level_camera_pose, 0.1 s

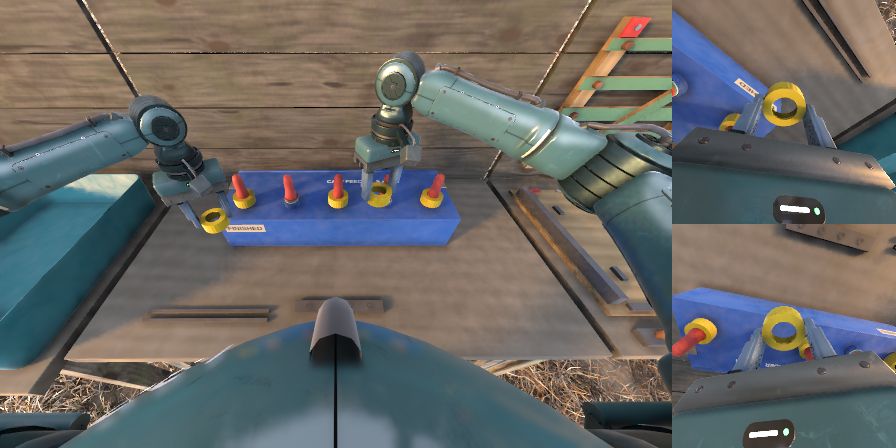R 93 311 380, -1 100 0, -91 -1 -42, 54. L -274 358 346, -1 100 0, -87 -1 -49, 54. Base. Head 0 48. Camera 556, 0 74 67, 100 0 0
R523578345499600500409499458054 L432589337499600500413499451054 B500500500 E500500

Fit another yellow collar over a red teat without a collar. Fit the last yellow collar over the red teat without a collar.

R525576350499600501417500444049 L439585343499600500421499438050 E500499
